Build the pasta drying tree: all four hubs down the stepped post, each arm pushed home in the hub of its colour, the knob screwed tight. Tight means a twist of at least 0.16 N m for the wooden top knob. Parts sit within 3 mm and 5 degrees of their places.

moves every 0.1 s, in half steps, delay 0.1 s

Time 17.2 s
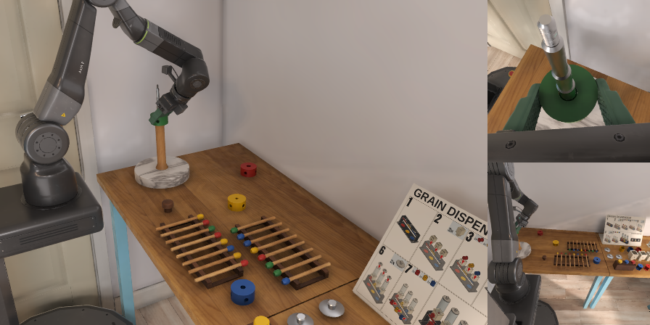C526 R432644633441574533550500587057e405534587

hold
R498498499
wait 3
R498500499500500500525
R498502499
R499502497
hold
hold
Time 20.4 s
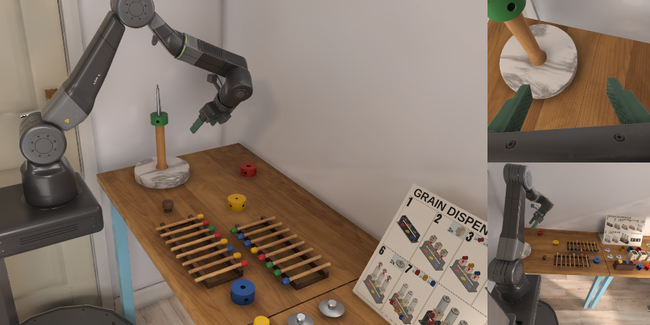C526 R472650627449575542565501576082e427547586

R619570503501532498500
R615578507501536498500
R605582510503538499500
R589578511502538501500
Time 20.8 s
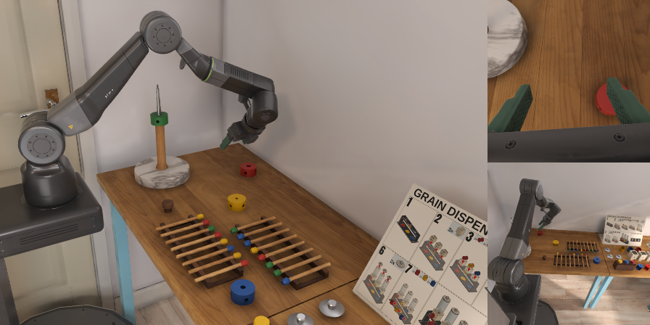C526 R498666628461575553581500558082e445563586

R574568511502532501500
R551546509501522498500
R531528505501512498500
R512510503501506498500
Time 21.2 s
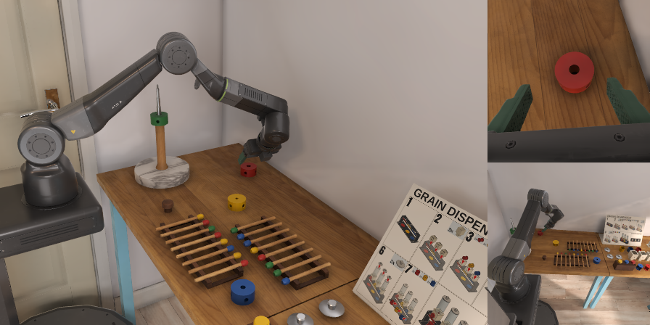C526 R512679630472574561591501542082e455577585

R504502502
hold
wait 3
R497498501
R497498503
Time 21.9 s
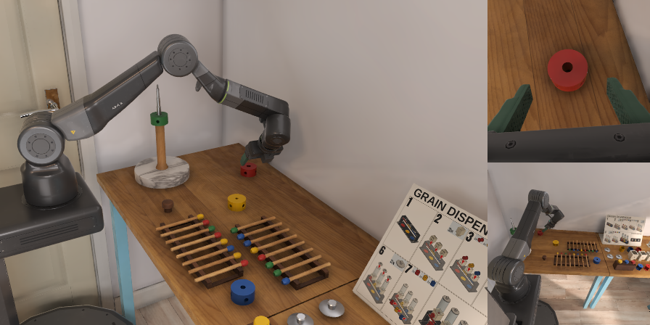C526 R514680630473574561592500540082e456578585

hold
hold
hold
R494506504
R491516511
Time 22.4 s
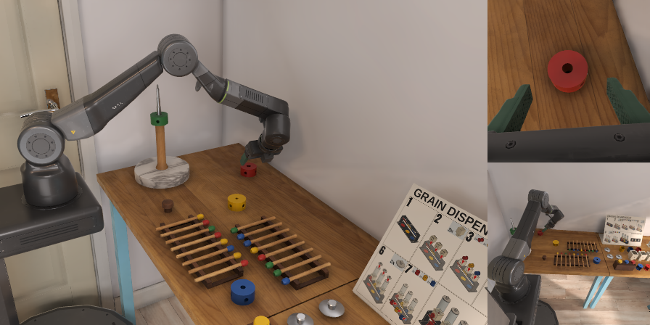C526 R514680631473574561592500540082e456578585

R487532525
R482544536
R479548537
R481542533
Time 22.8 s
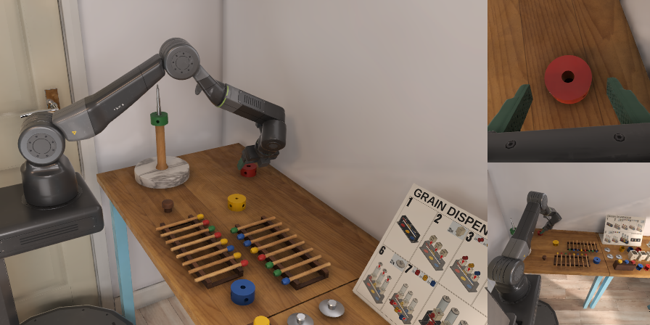C526 R510689637473574561592500540082e457583590

R487530525
R493516516
R495506506
hold
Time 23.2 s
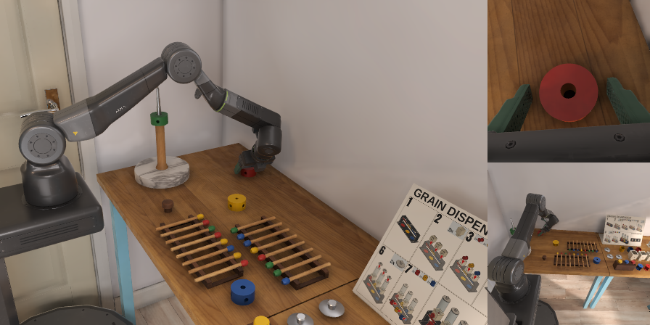C526 R508694641473574561592500540082e457585593

hold
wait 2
R499498502500500500464
hold
hold
